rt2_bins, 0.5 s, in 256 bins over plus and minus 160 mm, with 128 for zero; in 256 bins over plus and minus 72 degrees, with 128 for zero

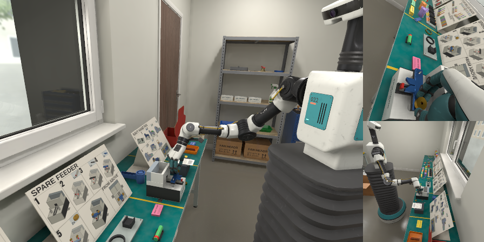R 445 -419 873, -1 -1 -100, 71 70 -1, 16, tips 14 31 124, 24 62 125, 6 63 125, -10 41 58, -21 40 52. Base. Camera 623 529 1424, -19 -94 -27, -98 18 4

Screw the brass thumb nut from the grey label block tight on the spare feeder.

0 127 129 129 128 128 48 251 129 129 128 128 128 128 128 128 128 128 129 127 128 128 128 128 128 128
